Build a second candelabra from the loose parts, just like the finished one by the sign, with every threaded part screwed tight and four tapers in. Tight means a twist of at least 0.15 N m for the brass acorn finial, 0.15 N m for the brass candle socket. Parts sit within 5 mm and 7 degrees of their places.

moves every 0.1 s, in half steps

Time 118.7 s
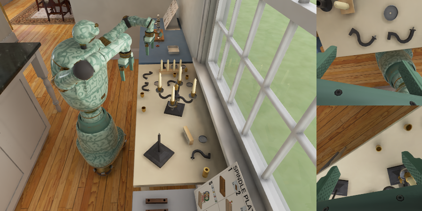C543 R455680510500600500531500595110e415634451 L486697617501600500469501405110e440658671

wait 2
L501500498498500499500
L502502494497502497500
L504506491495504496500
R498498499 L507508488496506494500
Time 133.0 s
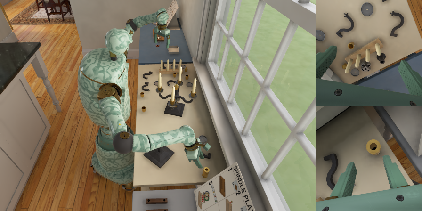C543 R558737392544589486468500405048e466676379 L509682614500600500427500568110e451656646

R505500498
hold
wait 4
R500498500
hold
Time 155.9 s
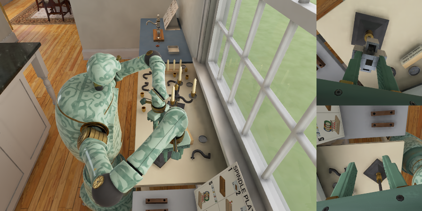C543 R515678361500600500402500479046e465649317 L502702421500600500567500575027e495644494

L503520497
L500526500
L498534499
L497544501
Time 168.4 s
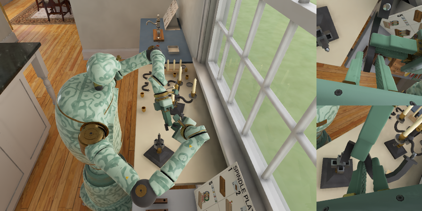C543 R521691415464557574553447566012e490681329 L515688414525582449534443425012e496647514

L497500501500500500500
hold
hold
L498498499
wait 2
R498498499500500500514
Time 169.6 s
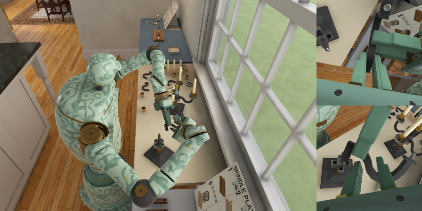C543 R521690415464557574553447566026e489681328 L514688413524583449534444425012e496647514

R509482476
R517472462
R521462452498500499500 L495500496503502499500
R521456446494502500500 L490500492508508497500
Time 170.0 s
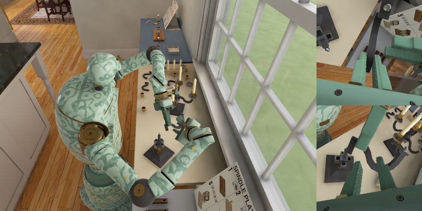C543 R524685407465557574553447566026e489678328 L514688413524583450534444424012e496647514

R514456441484506502500 L484506485516520493500
R503464437471514504500 L479514481524532492500
R491476434457524505500 L478524481531542491500
R481488433446532507500 L481534488536550490500
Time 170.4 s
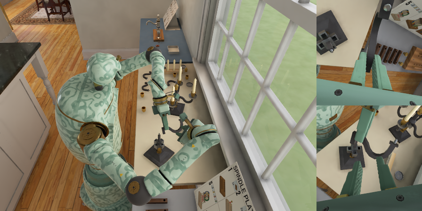C543 R525677394470570565562462569026e486669325 L511692410519590460513457411012e496644505

R477496433440538505500 L487540495537554493500
R477502433439540502500 L491544501536556495500
R477504431441544498500 L492544503534558496500
R478504429442546495500 L493546506532560500500
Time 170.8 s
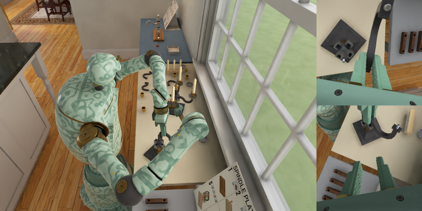C543 R521678380484591537582491557026e479660321 L509701409509597479473482405012e495643493

R476502429445544492500 L495546509531558503500
R476502429450542489500 L497546507528552505500
R479500438459536489500 L498542506522542504500
R482500452474524490500 L497532503514530503500
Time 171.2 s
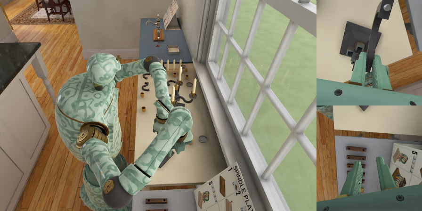C543 R516678366497600507595501531026e471655318 L508711411501600497440498420012e494646483

R487500472485514494500 L497518503506518500500
hold
R498498499
L500496500500500500500
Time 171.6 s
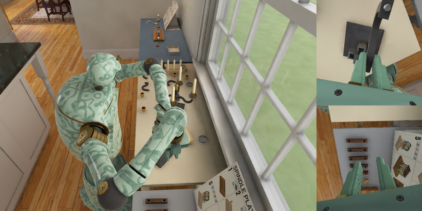C543 R515678362500600501597500524026e468654316 L508714411500600500433500425012e494647482

L500498500
hold
hold
hold
R499500502498500499500
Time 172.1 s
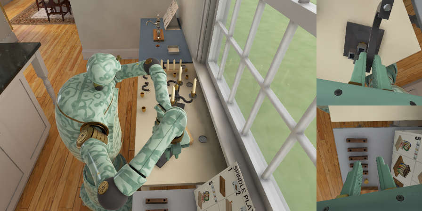C543 R515678362500600501597500525026e469654317 L508714411500600500433500426012e494647482

hold
hold
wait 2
L499498502
L499502502
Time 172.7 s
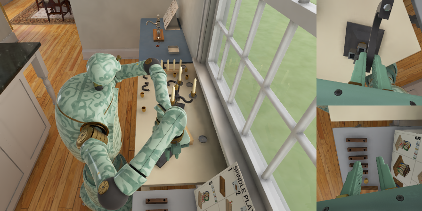C543 R515678362500600500597500525026e469654317 L508714411500600500433500425012e494647482

L500504504
L500506504
L500508504
L500508504
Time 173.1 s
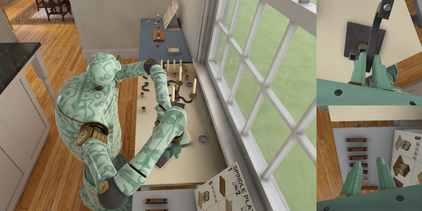C543 R515678362500600500597500525026e469654317 L508716412500600500433500425012e495648482

L502508505
R497498501 L502508507
L500508506
L500508504
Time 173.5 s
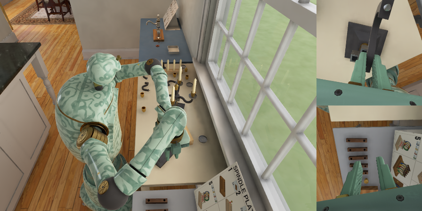C543 R515678362500600500597500525026e469654317 L508718413500600500433500426012e496649483

L500508504
L500508504
L500508504497500501500
L500508504
